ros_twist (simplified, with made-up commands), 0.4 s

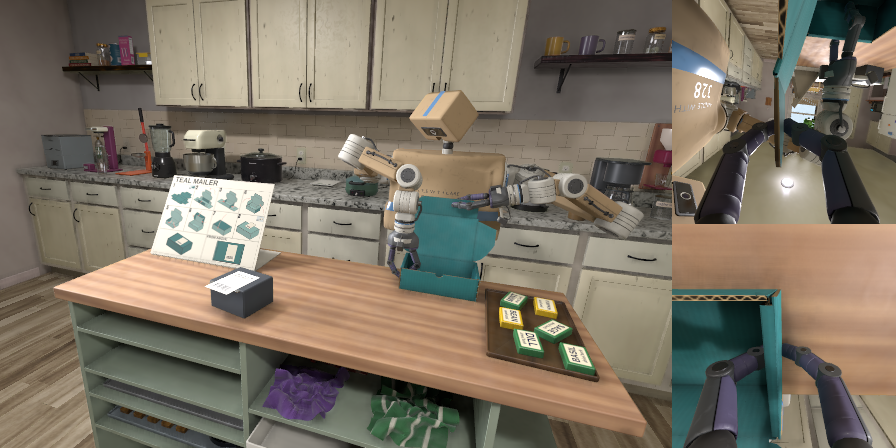R 380 -91 22, -6 0 -100, -3 -100 0, 2, tips 0 -17 144, 0 2 144. L 277 49 241, -4 -96 -27, 99 0 -15, 0, tips 0 5 144, 0 -8 146. Base. Camera 1430 27 468, -92 -29 -27, -31 95 3

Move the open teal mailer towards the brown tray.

right_twist: {linear: {x: -0.002, y: 0.000, z: -0.002}, angular: {x: 0.00, y: 0.00, z: 0.00}}
right_gripper: {position: 0.003}
right_thumb: {thumb_x: 0.000, thumb_y: -0.076, thumb_z: 0.038}
right_index: {index_x: 0.000, index_y: 0.093, index_z: 0.066}
left_twist: {linear: {x: 0.000, y: -0.001, z: -0.001}, angular: {x: 0.00, y: 0.00, z: 0.00}}
left_gripper: {position: 0.000}
left_thumb: {thumb_x: 0.000, thumb_y: 0.073, thumb_z: 0.048}
left_index: {index_x: 0.000, index_y: -0.105, index_z: 0.073}
cmd_vel: {linear: {x: 0.000, y: 0.000}, angular: {z: 0.000}}
